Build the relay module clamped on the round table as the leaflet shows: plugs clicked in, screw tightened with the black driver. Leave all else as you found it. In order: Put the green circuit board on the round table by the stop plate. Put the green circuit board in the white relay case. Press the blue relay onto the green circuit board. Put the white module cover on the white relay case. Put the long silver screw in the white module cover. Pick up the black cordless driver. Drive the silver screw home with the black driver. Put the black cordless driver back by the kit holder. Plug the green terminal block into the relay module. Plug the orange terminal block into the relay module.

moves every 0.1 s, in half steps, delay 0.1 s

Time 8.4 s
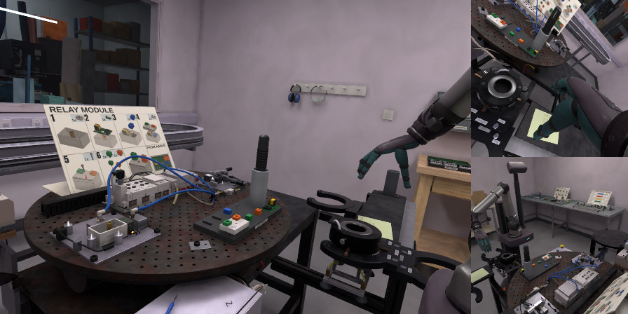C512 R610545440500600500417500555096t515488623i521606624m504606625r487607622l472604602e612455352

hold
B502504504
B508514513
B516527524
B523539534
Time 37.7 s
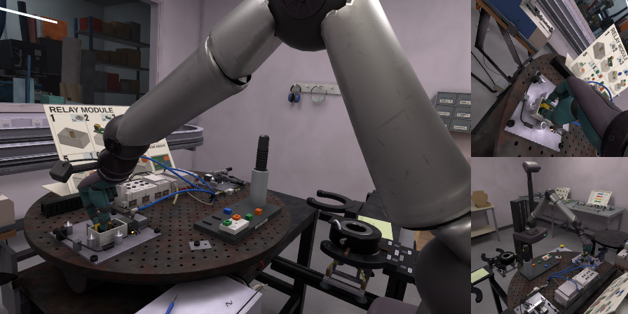C512 R435568387505599515419496558004t515533625i516558626m506545563r490543556l478542551e519472324

hold
hold
hold
hold
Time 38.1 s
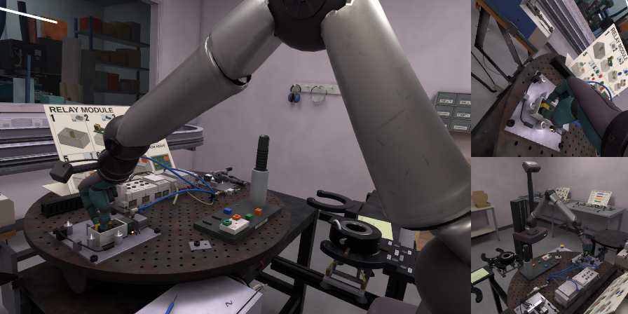C512 R435568387505599515419496558004t515533625i516559626m506545563r490543556l478542551e519472324

Rt501506498i500494498
Rt500499500i500499500
Rt500498500i500502500
Rt500496500i500504500
Ri500504500
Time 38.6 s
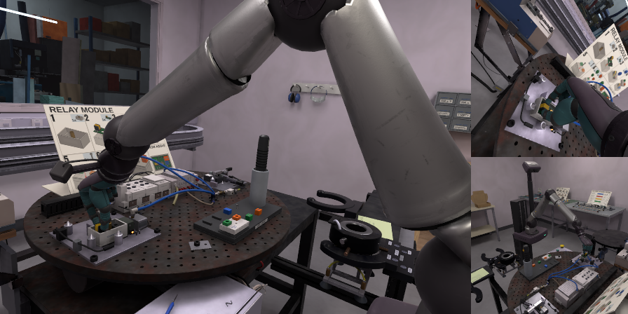C512 R435568387505599515419496558007t515531625i516560626m506545563r490543556l478542551e519472324

hold
Rt501497500
hold
Rt501496500
Rt500496501
hold
Rt500496501
hold
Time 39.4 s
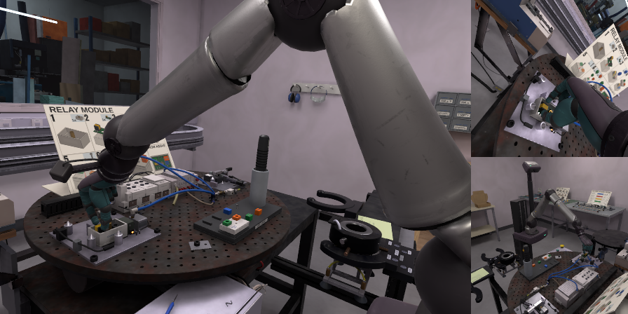C512 R435568387505599515419496558011t515529624i516564626m506545563r490543556l478542551e519472324

Rt500495501
R502494499t500492501i500504500m500500502r500499502l500500502
R502482499i499504499m500499507r500498506l501498505
R508462503t499492500i499503499m500499505r500499504l500499503
R514436510t499502500m500499507r501497504l501498505
R537432524496500501500t500505499m500500505r501498504
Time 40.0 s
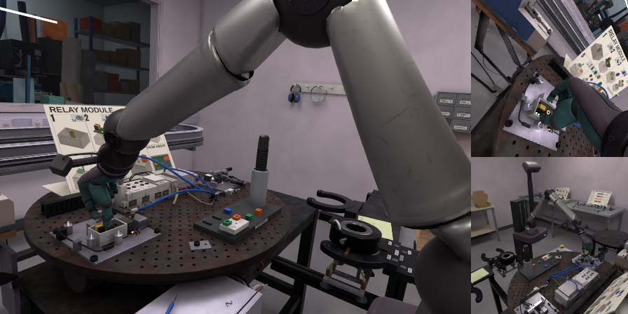C512 R435565387505599515419496558020t515521625i515567625m506544568r490541561l478540555e521471324

R564444544495500504500i500499500m500500505
R587466561493498505500r500500502l500500502
R599484569491498505500r499501501
R604494572491498505500r499501501
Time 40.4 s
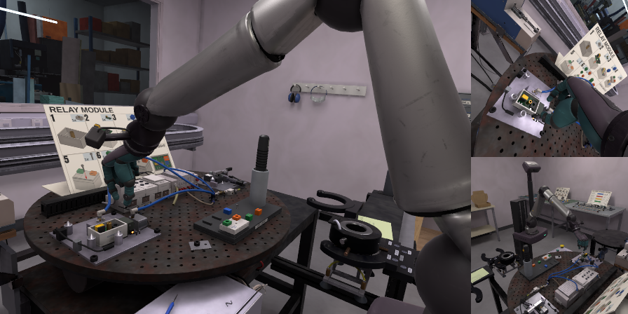C512 R446556395503599512418496558014t515526624i515567625m506544574r491539564l479539559e531465328

R607498573491498505500r500501501
R607498573491498505500r500500501
R607498573491498505500
R607498573491498505500
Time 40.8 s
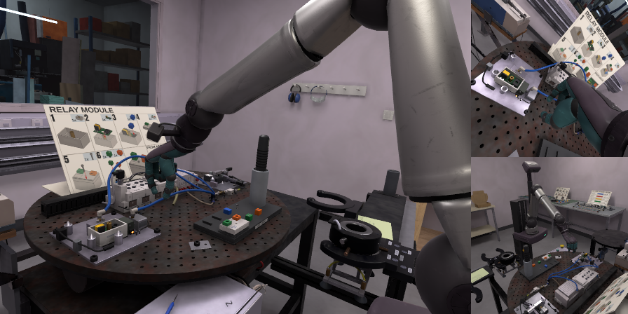C512 R464556407500600507418496557014t515526624i515567625m506544574r490540566l478539559e544461338

R607498573491498505500
R609498572491498505500
R608498570491498505500
R605500569491498505500
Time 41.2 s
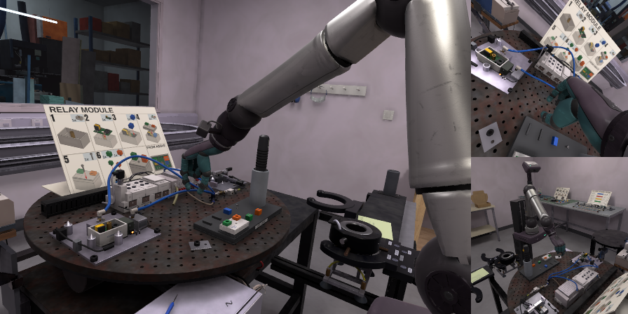C512 R482555420497600502417496556014t515527624i515567625m506544574r490540566l478539559e557461346

R601506569491498505500
R587522559493498505500
R566542544495498504500
R542552525
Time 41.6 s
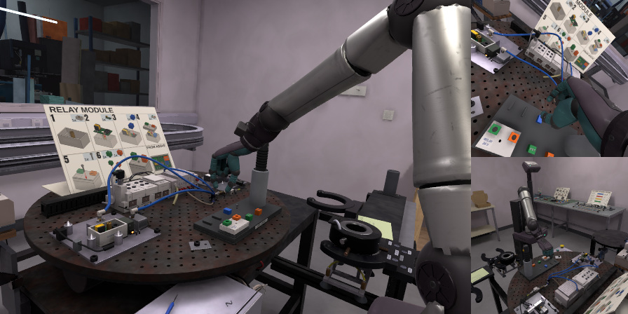C512 R499558431494600497417496555014t515527624i515567625m506544574r490540566l478539559e566463354

R521548511
R508532503498500501500
R502518499
hold
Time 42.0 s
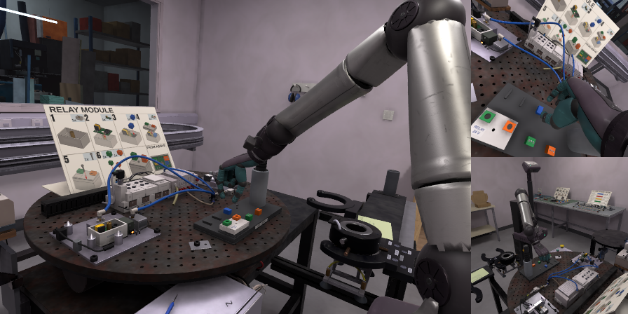C512 R502565434493600496416496555014t515527624i515567625m506544574r490540566l478539559e569466360

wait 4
R501498497
R500498496
hold
hold
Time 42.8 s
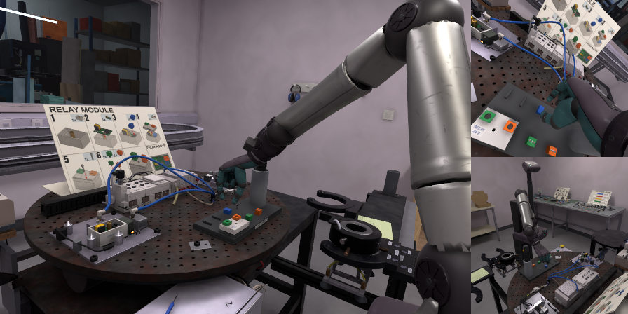C512 R502566433493600495416497555014t515527624i515567625m506544574r490540566l478539559e569467361

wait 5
R502506499502500499500
R502516499
R502524499
R502528499
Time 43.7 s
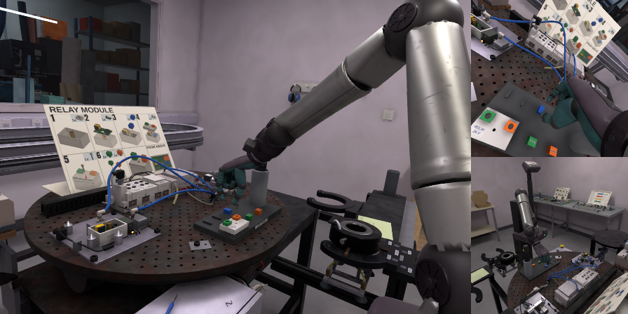C512 R502567433493600496416497555014t515527624i515567625m506544574r490540566l478539559e569467361

R502526499
R502522499
R501514497
R501506497
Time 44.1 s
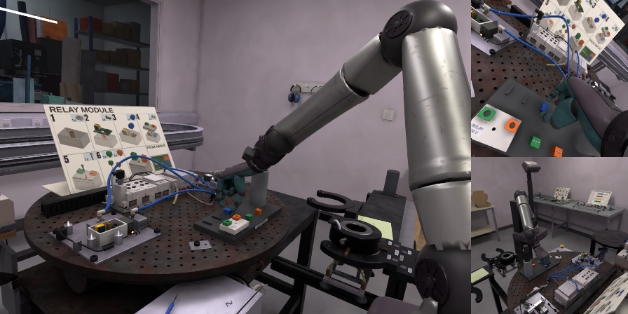C512 R502572434493600496416497555014t515527624i515567625m506544574r490540566l478539559e569469364

hold
hold
Rt500504500i500496500
hold
Ri500495500
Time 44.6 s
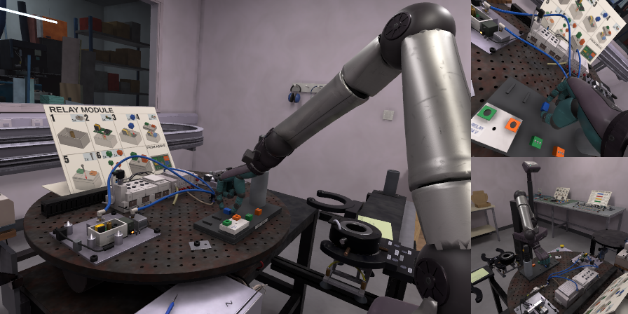C512 R502573433493600496416497555013t515527624i515566625m506544574r490540566l478539559e570469365

Rt499503500i500495500
Rt500499500i501495500
Rt500503499i500497499
Rt501506498i501496498m500500497r500500497l501500498
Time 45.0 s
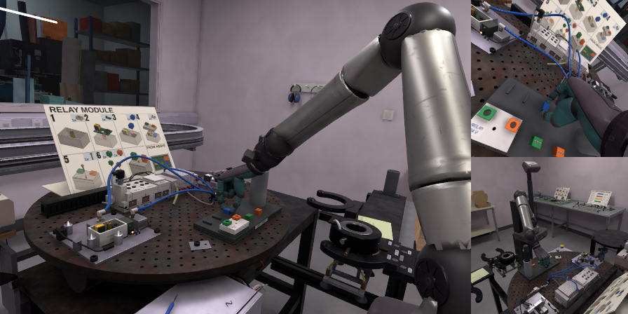C512 R502573433493600496416497555008t515529624i515562626m506544574r490540566l478539559e570469365

hold
Rt501507499i501495499m500500497r500500497l501500497
Rm500500497r500500497
Rm500500497l500500498
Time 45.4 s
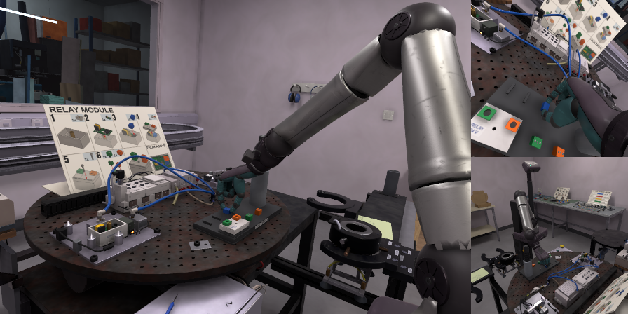C512 R502573433493600496416497555007t515530624i516562625m506544571r490540563l479539557e570469365

Ri500494498m500500497r500501498l500501498
R501496497t501507498i501492497m500500497r500501498
R501486497t501510498i501490497m500500497r500501498l500501498
R501470497t501510497m500500497r500501498l500501498
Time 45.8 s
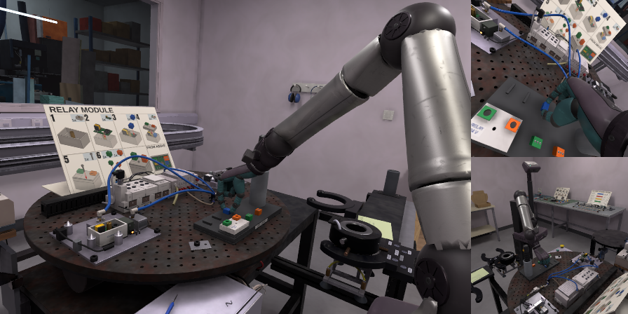C512 R502573433493600496416497555007t515531624i515561625m507544567r490540560l479540555e570469365

R496444495m500500497r500501498l500501498
R485424489m500501498r500501498l500501498
R460418474m500501498
R437430458
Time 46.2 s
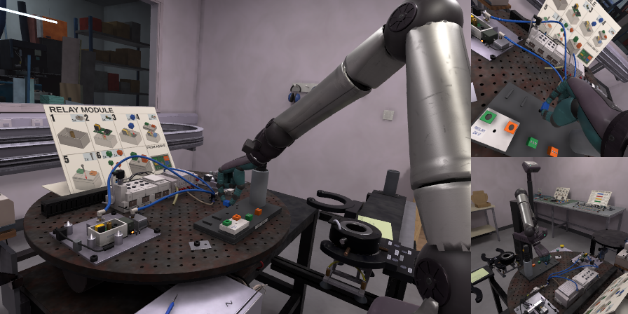C512 R501565433493600496416496555007t516531624i515561625m507545564r490542558l478542552e569466360

R412454443i502490497r499501499l500500499
R399476436
R390490430
R390498428
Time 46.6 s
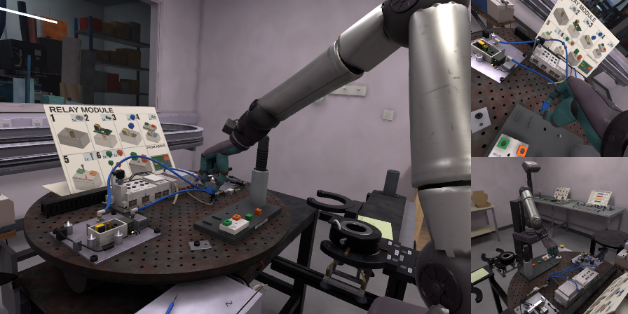C512 R488556425493600496416497555007t516531624i516561625m507545563r490542556l478542551e562462352

R391498428
R392498430
R390498430
R390500430
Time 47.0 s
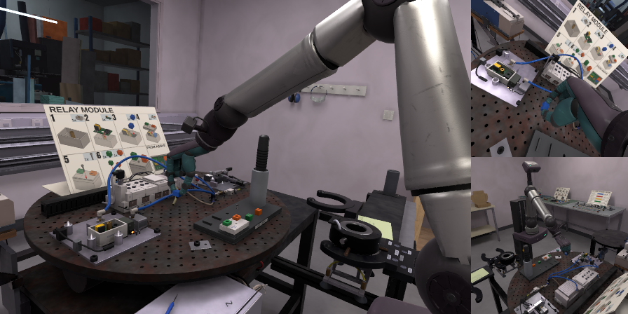C512 R468555412493600496416497555007t516531624i516561625m507545563r489542556l478542551e552463348

R390500430
R395504433
R414522443
R437542458
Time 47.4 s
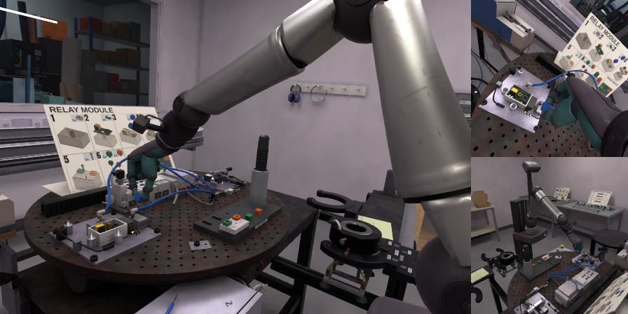C512 R449556401494600496416497555007t516531624i516561625m507545563r489542556l478542551e540465344

R466550477
R485542489
R497526497
hold
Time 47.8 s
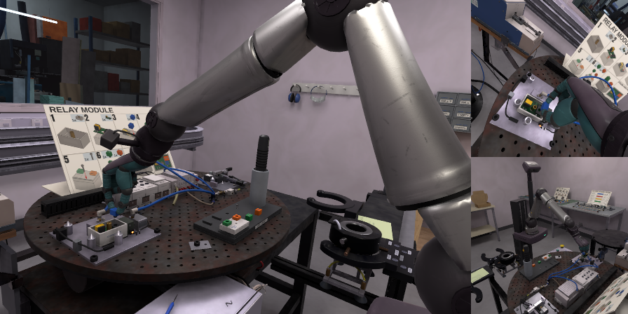C512 R440563395494600496416497555007t516531624i516561625m507545563r489542556l478542551e532468343

hold
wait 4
R504498500
hold
R503498501
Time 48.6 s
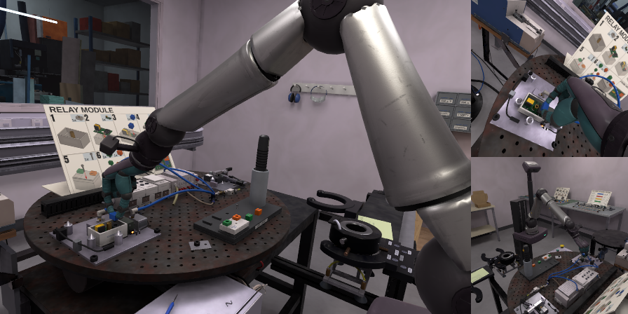C512 R440565395493600496416497555007t516531624i516561625m507545563r489542556l478542551e532469343

R503498501
hold
hold
R502498499
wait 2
R502506499502502499500t502514496i502485495
R504512499502504499500t502516495i502483494
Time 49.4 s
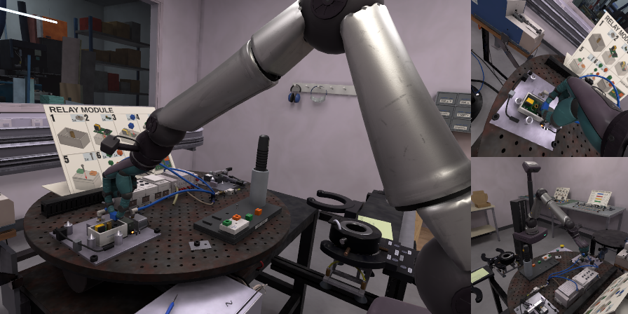C512 R440565395493600496416496555007t516531624i516561625m507545563r489542556l478542551e532469343

R504516499502504499500t502517495
R502514499
R502512499
R502514499
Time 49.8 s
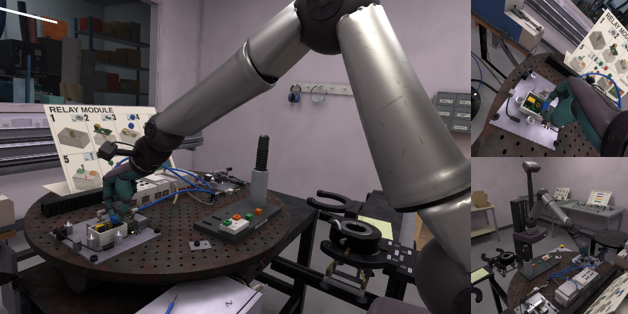C512 R440567395494600497418496556007t516531624i515561625m507545563r489542556l478542551e530469343

R502516499
R502518499
R502518499
R502518499
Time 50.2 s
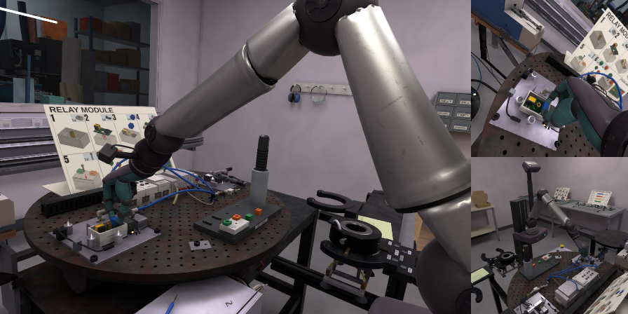C512 R440568395493600498418496556006t516531624i515561625m507545563r489542556l478542551e530469343

hold
hold
R504512499
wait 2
R504504499
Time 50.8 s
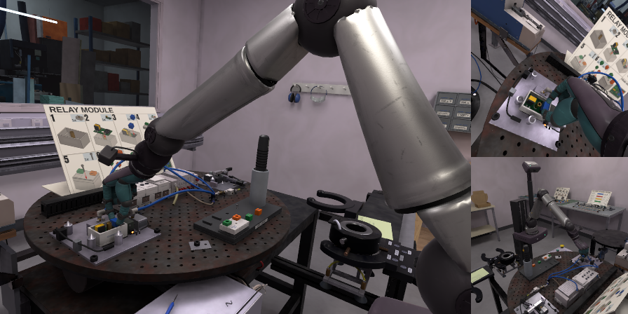C512 R440569395493600498418496557006t516531624i515561625m507545563r489542556l478542551e529470343

R504498499
hold
R502498499
hold
hold
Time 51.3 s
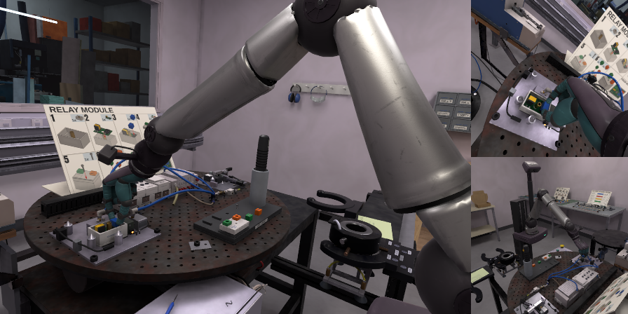C512 R440569395494600497418496556007t516531624i515561625m507545563r489542556l478542551e530470343

Rt501513496i502488496
Rt500504499i500496499
Rt500499500i500501500
Rt500497500i500503500
Rt500497500
Rt500497500
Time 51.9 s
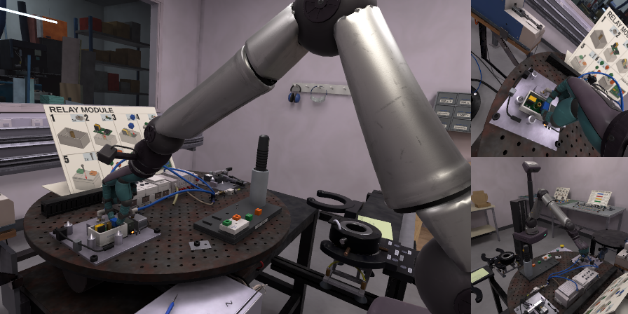C512 R440569395494600497418496556009t516530624i515563625m507545563r489542556l478542551e530470343

hold
Rt500496500i499502500
Rt500496501
Rt500496501i499503500
Rt500495501
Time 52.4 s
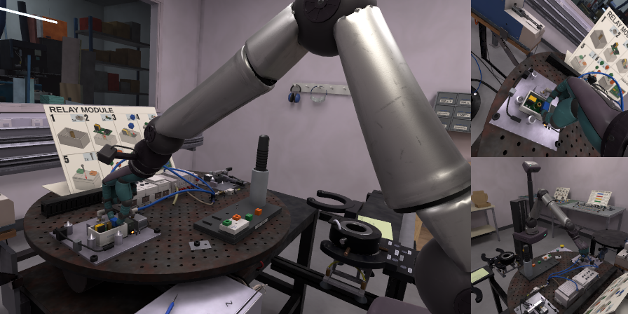C512 R440569395494600497418496556010t516529623i515564625m507545563r489542556l478542551e530470343

hold
R504498499t500494501
R504488499
R506480498i500502501
R517480489m500500501
R528488483t500502500m500499505r500499504l500499501
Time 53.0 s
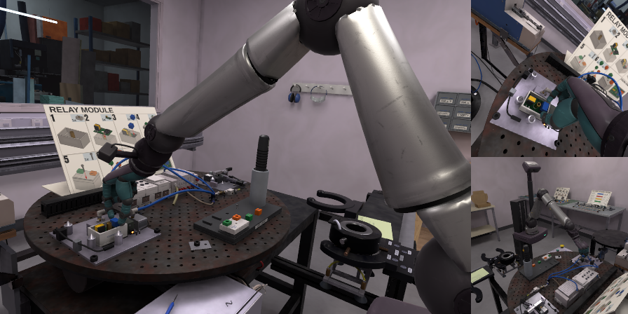C512 R440567395494600497418496556016t516525624i515566625m507545563r489542556l478542551e530469342

R526498484m500499506l501498505
R516506492t499503500m500497505r501497504l501499504
R507510497m500498504r500499505l501499506
R504512499m500499504r500499505
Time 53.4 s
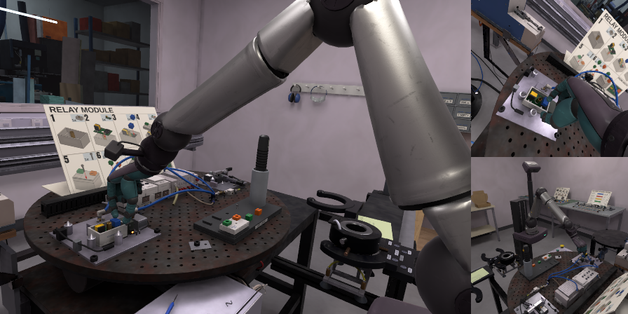C512 R444566392494600498418496556013t516527624i515567626m507543568r490541560l478540555e533467341

R504512499r500501503l501499503
R504514499r500500502l500500501
Rm499501501l500500501
R504514499m499501501
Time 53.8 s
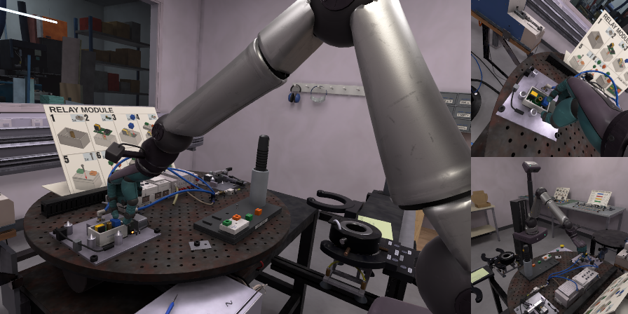C512 R444567393493600498418495557012t515527624i515566625m507542572r490540565l479539559e533467341

Rm500501501
Ri499500500m500501501
hold
R504512499t500495500i499507500
R506500498t500483500i500521500m500500501
R506484498t500476500i499533499
R509452501499506498500i500535498
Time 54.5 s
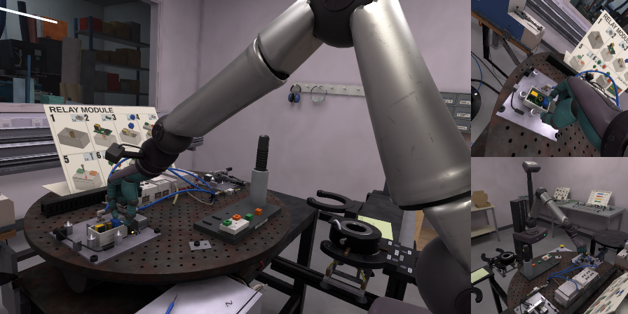C512 R444567392493600498418495557020t515521625i515568625m506544574r490540566l478539559e533467341

R519424506500514500500i500512499
R540428509500526500500i501497501
R556456511499536498500i500492502
R563482515499544498500
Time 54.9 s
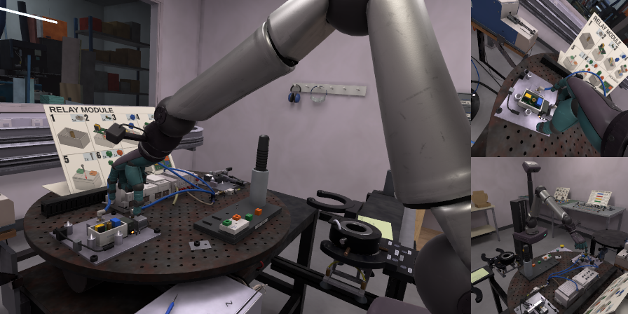C512 R447557393493600498422496562053t515503625i515597624m506543574r490540566l478539559e537463335

R566494516499546498500i500497500
R567496518501546497500
R568496517500546496500
R568496517501548497500
